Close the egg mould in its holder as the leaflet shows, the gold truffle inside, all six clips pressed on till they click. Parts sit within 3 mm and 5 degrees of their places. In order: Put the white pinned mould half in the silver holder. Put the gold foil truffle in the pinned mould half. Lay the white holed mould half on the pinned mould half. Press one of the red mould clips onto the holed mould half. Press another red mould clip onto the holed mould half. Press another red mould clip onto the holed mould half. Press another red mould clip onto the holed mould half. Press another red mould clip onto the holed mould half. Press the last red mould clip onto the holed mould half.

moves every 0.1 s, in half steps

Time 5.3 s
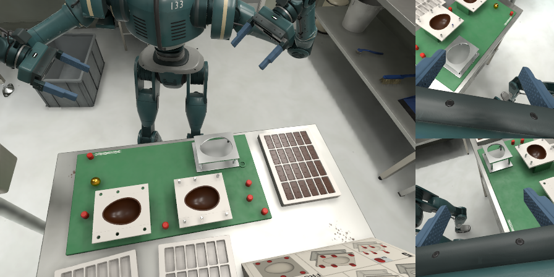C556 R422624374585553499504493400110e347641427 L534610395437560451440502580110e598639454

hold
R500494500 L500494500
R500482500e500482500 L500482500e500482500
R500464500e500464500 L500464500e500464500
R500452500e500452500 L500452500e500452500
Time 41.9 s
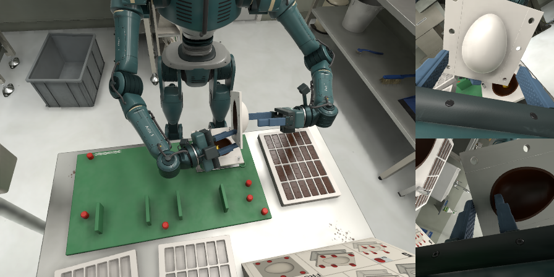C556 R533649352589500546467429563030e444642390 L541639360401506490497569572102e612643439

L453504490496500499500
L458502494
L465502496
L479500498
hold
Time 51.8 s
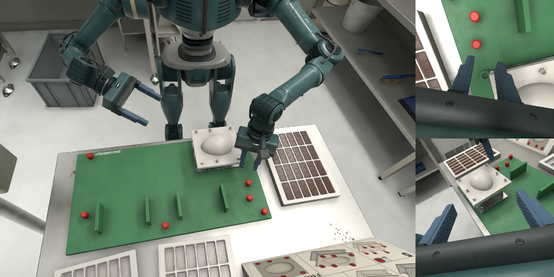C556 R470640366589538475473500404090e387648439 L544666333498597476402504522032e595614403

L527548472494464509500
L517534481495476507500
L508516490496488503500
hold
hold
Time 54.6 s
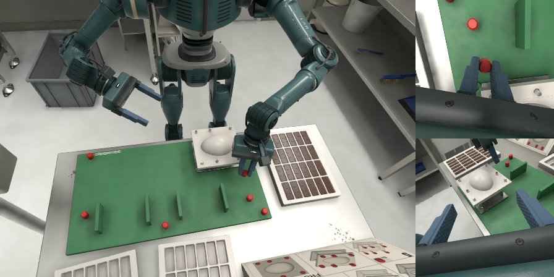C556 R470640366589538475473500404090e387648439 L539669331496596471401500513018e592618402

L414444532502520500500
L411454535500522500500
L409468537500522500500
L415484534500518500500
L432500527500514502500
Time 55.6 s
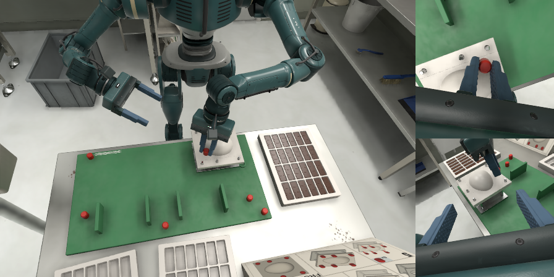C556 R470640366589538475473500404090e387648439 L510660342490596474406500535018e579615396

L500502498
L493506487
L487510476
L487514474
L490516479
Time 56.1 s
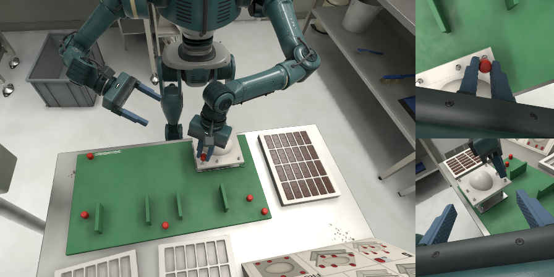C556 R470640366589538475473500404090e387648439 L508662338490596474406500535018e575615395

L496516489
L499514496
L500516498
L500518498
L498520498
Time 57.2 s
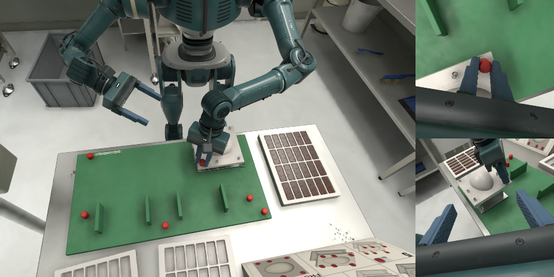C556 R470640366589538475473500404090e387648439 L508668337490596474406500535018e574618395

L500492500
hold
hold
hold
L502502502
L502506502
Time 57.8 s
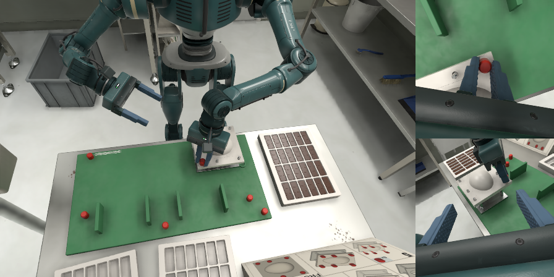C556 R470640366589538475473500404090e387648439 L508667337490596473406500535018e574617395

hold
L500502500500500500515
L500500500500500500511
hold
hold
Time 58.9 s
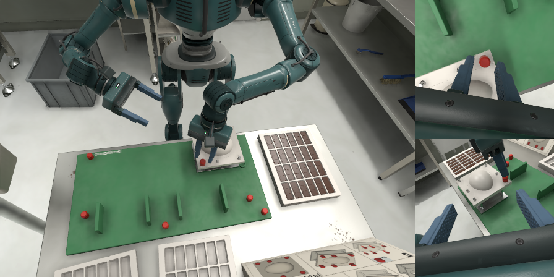C556 R470640366589538475473500404090e387648439 L509657337490596473406500535032e575614395

L534424484496496501500
L556444471496492501500
L576478461492484501500
L585512456488478502500
L589534455486478503500
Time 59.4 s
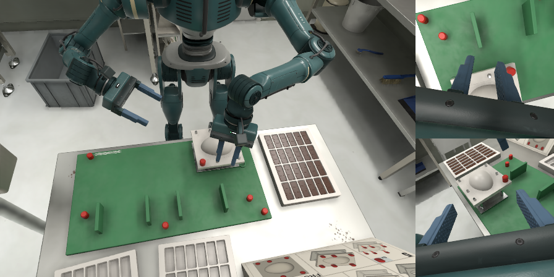C556 R470640366589538475473500404090e387648439 L526650328492593465403500523032e584609396

L586542458488478502500
L584550460488478502500
L578556461488480502500
L563566468492486501500
L545572477496494501500
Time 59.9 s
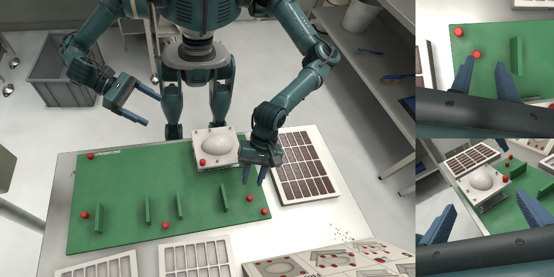C556 R470640366589539475473500404090e387648439 L545665319497590457400500507032e593616402

L524562487498498500500
L513544495498498500500
L504522499
L502508500
hold
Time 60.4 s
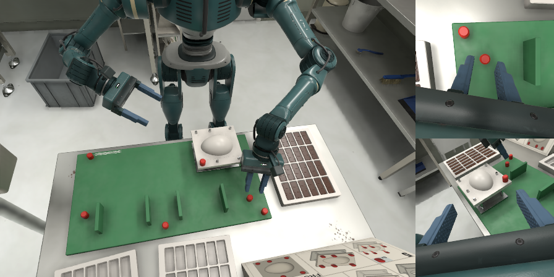C556 R470640366589539475473500404090e387648439 L548673318497590456400499506032e593620403

hold
L497516496
L494532491500500498500
L492540489
L494536491
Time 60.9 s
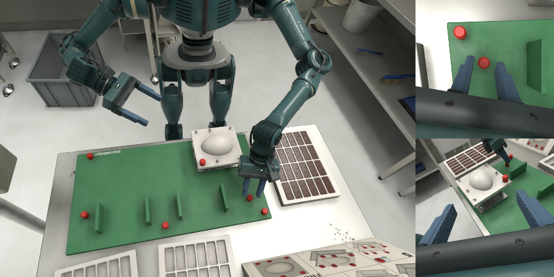C556 R470640365589539475473500404090e387648439 L547679316498590456400501506032e590623403

L499534496
L502530498
L500518498
hold
hold
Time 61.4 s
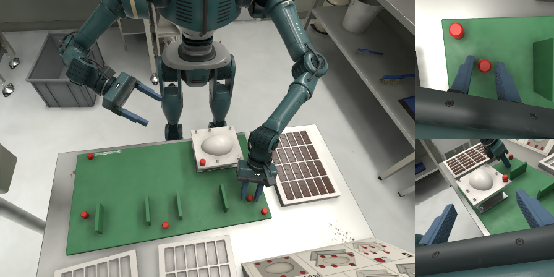C556 R470640366589539475473500404090e387648439 L547684315498590456400501506032e588625403

L500500500500500500468
hold
hold
hold
hold
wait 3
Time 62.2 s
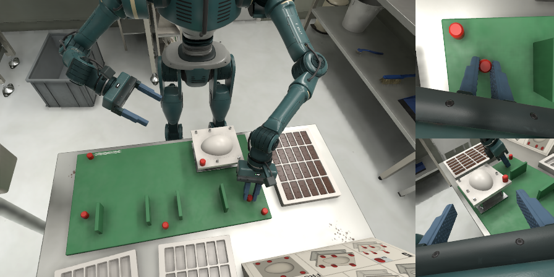C556 R470640366589538475473500404090e387648439 L547684315498590456400501506018e588625403

L500482500
L497462505
L480448524500504500500
L464450545500510500500
L450448558500514500500e525478505
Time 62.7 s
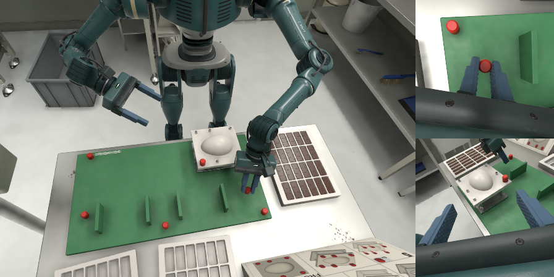C556 R470640366589538475473500404090e387648439 L543675320496589455400500510018e592622403

L445446563500514500500
L443446564502514500500
L443448566502516500500
L443454566500516502500
L447466563500514502500
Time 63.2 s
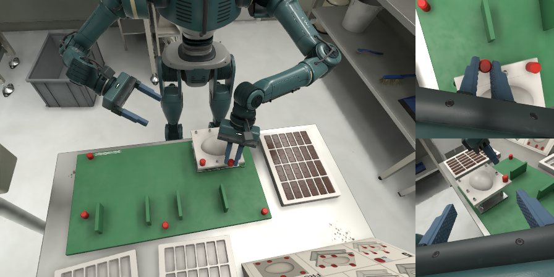C556 R470640366589538475473500404090e387648439 L528662337490589456403500523018e595617403

L457480551500510500500
L470492534500508500500
L485500517
hold
hold
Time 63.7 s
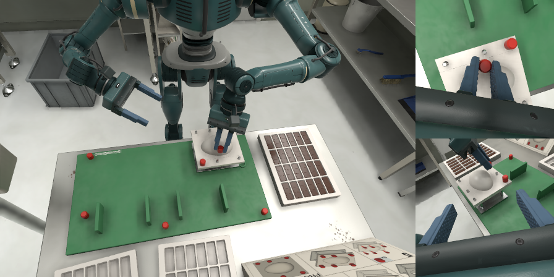C556 R470640366589538475473500404090e387648439 L521659344487589457404500528018e594617403

L498500500
L498502498
L495508487
L495514474
L495518472
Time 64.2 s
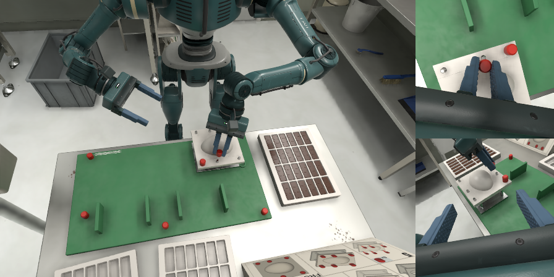C556 R470640366589539475473500404090e387648439 L520661341488589457404500528018e592617402

L494518479
L496516489
L499516496
L500516500
L500518500
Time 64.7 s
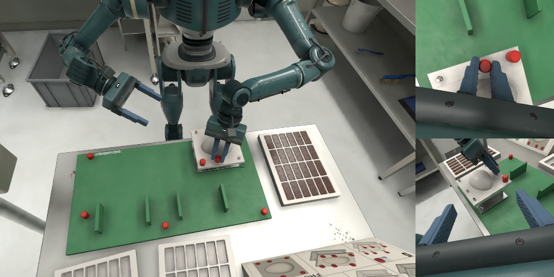C556 R470640366589539475473500404090e387648439 L520665339487589457404500528018e590619402

L500520498
L500522498
hold
L500510498
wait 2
L500502498
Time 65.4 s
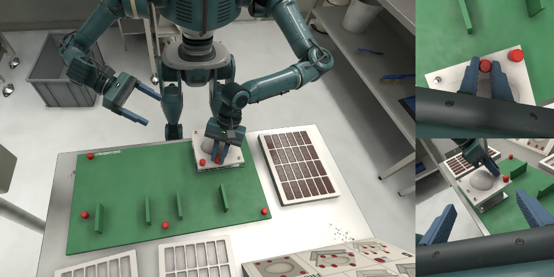C556 R470640366589538475473500404090e387648439 L520667339487589456404500528018e590621402

L500494500
hold
L498492500
hold
hold
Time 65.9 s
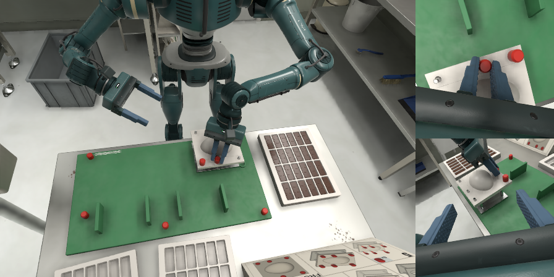C556 R470640366589538475473500404090e387648439 L519667339488589457404501528018e590620402

L500498500
hold
L500502500
L500506500
hold
L500502500500500500514
L500500500500500500511
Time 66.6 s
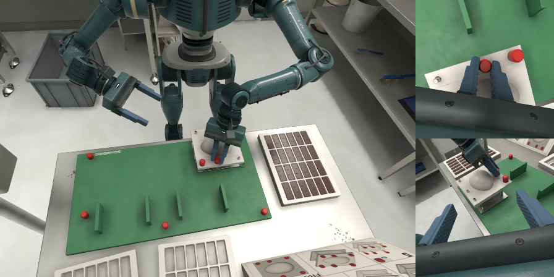C556 R470640366589539475473500404090e387648439 L520667339488589457404500529018e590621402

hold
hold
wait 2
L502484500
L507466495500498500503
L528456476500494500500
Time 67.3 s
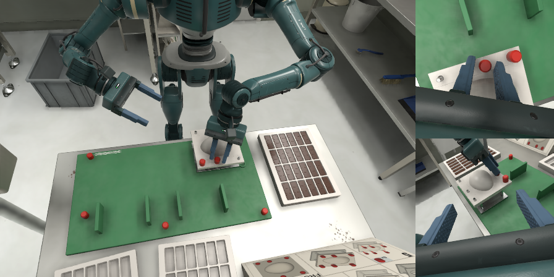C556 R470640366589538475473500404090e387648439 L520664339488589457404500528029e590619402

L549462458500490500500
L569478442500486500500
L576496437500482500500
L578512437500482500500
L577520435500482500500
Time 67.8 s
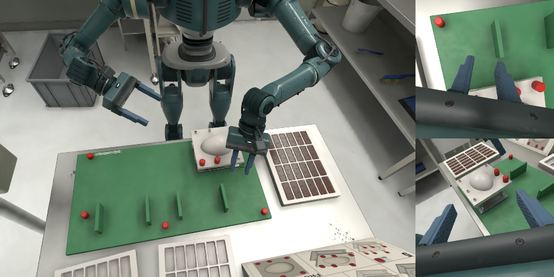C556 R470640366589538475473500404090e387648439 L537660325493589456401500515032e594616402

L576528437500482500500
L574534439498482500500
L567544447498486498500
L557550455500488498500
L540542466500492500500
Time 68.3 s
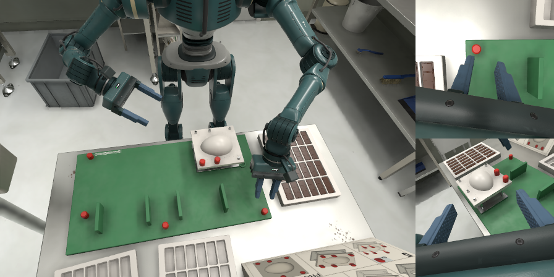C556 R470640366589539475473500404090e387648439 L555669310499589455400500502032e591618401

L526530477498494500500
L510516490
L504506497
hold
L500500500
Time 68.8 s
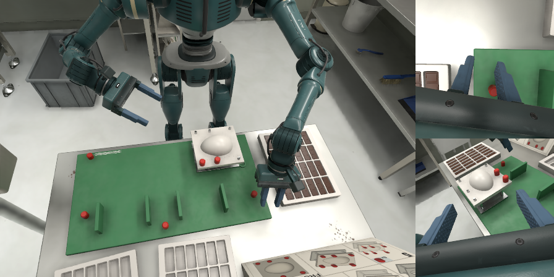C556 R470640366589539475473500404090e387648439 L559673307500589454400500499032e589619401

hold
L498500502
L490500514
L483498530502502500500
L472498548502506500500
L466498559502508500500
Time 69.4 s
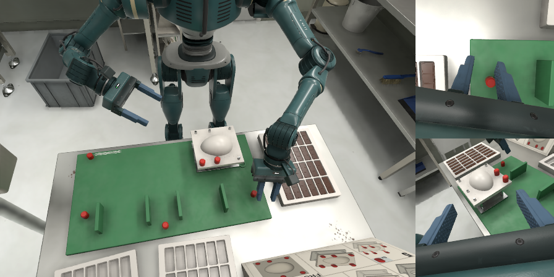C556 R470640366589538475473500404090e387648439 L555673313500589455400500501032e593620403

L471500552502506500500
L478498537502504500500
L489500518
hold
L500500500
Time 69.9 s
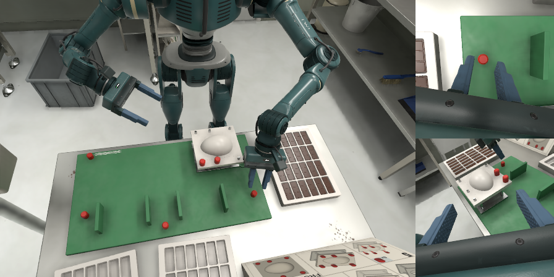C556 R470640366589538475473500404090e387648439 L551673321499590456400500504032e596621406

hold
hold
hold
L499516496500502502500
L499532492
L499542492
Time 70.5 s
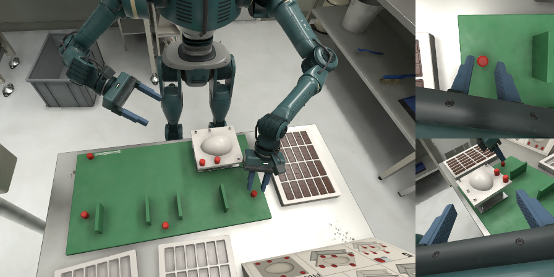C556 R470640366589538475473500404090e387648439 L551677320497590456400499505032e595622405

L500538492
L499534494
L499528496
L500518500
hold
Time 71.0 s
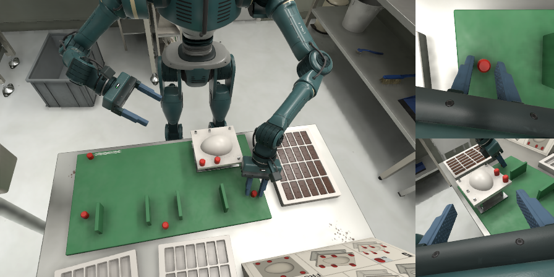C556 R470640366589539475473500404090e387648439 L551684319498590456400500505032e593625405

L500500500
L500500500500500500468
hold
hold
hold
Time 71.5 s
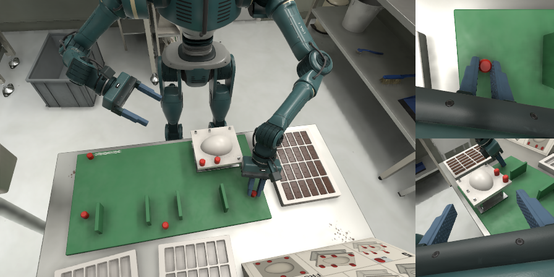C556 R470640366589539475473500404090e387648439 L551684319498590456400500505018e593625405

hold
hold
L500478500e506484497
L499456504
L491436526500502500500
L481430552500506500500
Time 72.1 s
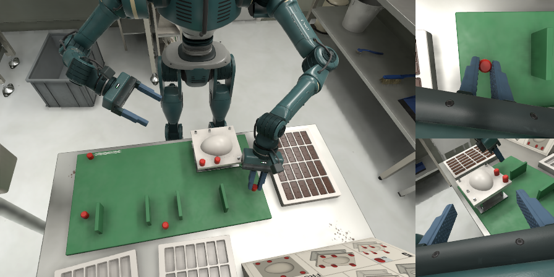C556 R470640365589538475473500404090e387648439 L549674323497590456400500506018e596622406

L472430570500508500500
L468436581502510500500
L466446588502510500500
L467458586502510500500
L472474570500508502500
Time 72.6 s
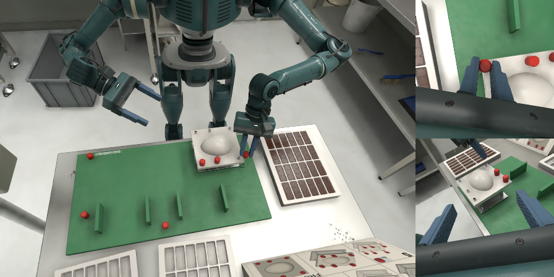C556 R470640366589538475473500404090e387648439 L541660344493590456401500514018e605617410

L481488548500506502500
L489498527
hold
hold
hold
L497508486
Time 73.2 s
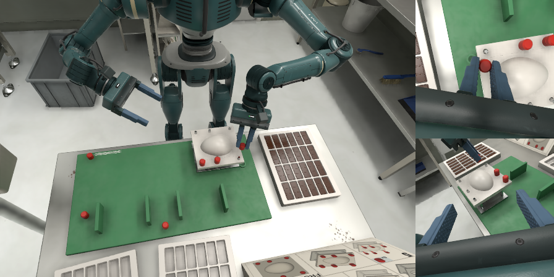C556 R470640366589538475473500404090e387648439 L539660348492590457401499516018e606617412

L493514473
L493518471
L494518479
L498516490
L499516496
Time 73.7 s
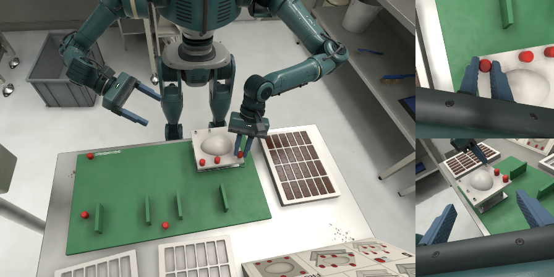C556 R470640366589539475473500404090e387648439 L537663343492590457401499516018e603619410

L500518498
L500520498
L500518500
L500518498
L500514498
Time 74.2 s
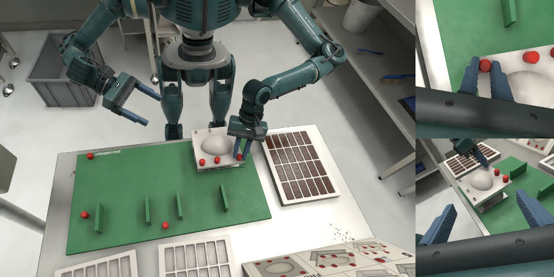C556 R470640366589538475473500404090e387648439 L537667343492590456401499516018e603620410

hold
hold
L500504500e502492498
L500496500
L500494500
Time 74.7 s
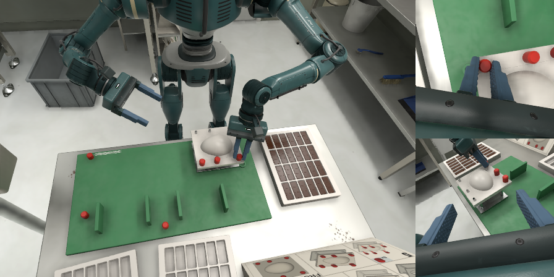C556 R470640365589538475473500404090e387648439 L537667343492590457401499516018e603619410

hold
L500494500500500500500
hold
hold
L500502500
L500504500
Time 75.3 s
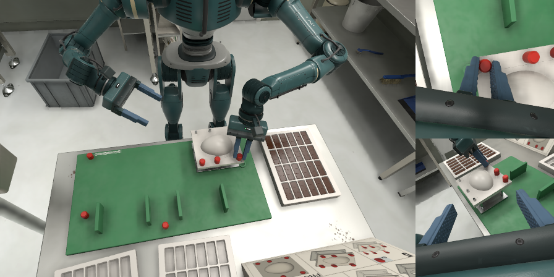C556 R470640366589538475473500404090e387648439 L537667343493590456401500516018e603619409

L500504500
L500502500500500500514
L500500500500500500511
hold
hold
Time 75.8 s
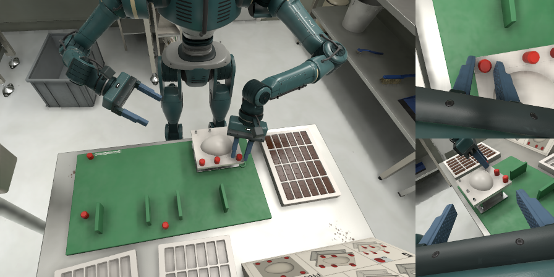C556 R470640366589539475473500404090e387648439 L537667343492590457401499516029e603619409

hold
hold
R505510481505506505460 L502482502
R508522458510510510460 L507464505500502500500
R513534430515516515460 L516458509497516507500
R516542414518522519460 L528466517495534515540
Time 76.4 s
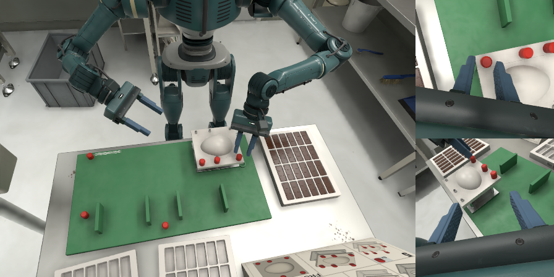C556 R472645355583548472465505406068e388647432 L539661344486589456403497524029e606617411

R517546405521528523460e539500417 L539470525492544522540
R517546405521532525500e550502419 L544470528490546522540
R516548401519534525500e558500420 L542470527484546521540
R514550400519536527500e565494421 L535472524480544522540
R514550400521538527500 L535474524480542524534
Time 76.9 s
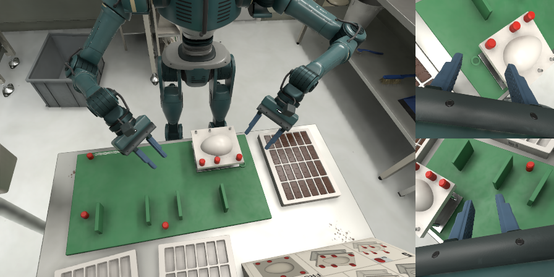C556 R477658330560570462439510422032e402647410 L549653351453577458422486561069e622615430

R516548401521540527500 L537472526480542524500
R516548401519538525500 L537472526478544524500
R515546406515536524500 L535472526478544522500
R513546408512534522500 L538470528478542522500
R514542412510532521500 L540470531476540525500
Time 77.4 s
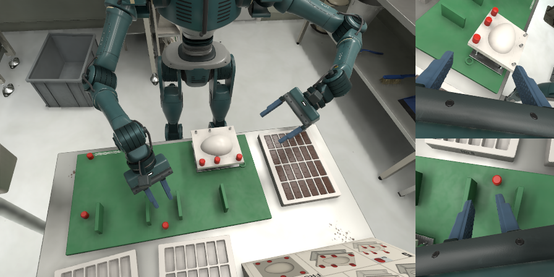C556 R481670305531586459416505446032e423640392 L559646359424558469454488588089e629615444

R511532431507526515500 L545468532474538525500
R508522456504518511500 L542468529474532525500
R504512477 L531474523477524521500
R502504491 L519484515485516515500
L509492506493510507500
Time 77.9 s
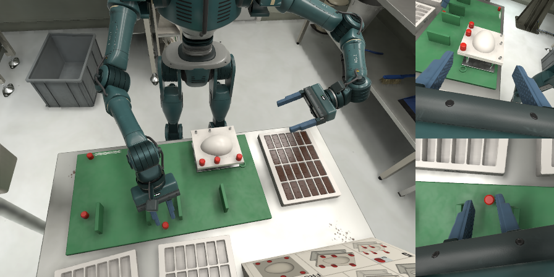C556 R483674296521589459410500456032e436633385 L568639365410538478476499597089e630618451

hold
hold
hold
R500504498500508500500
R498508498500516500500
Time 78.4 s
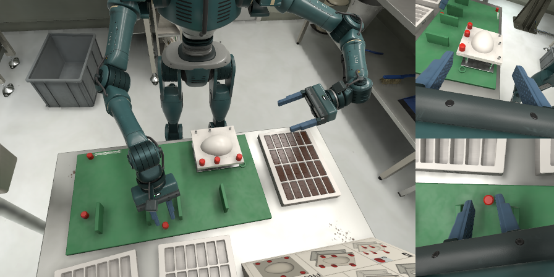C556 R483674296519589458409500459032e437633385 L568639365410538480478499597089e630618450

R498514498500524500500
R497516496500530502500
R497518496500532502500e511496496
R497518496500530500500e505492495
R497520496500522500500e505492495
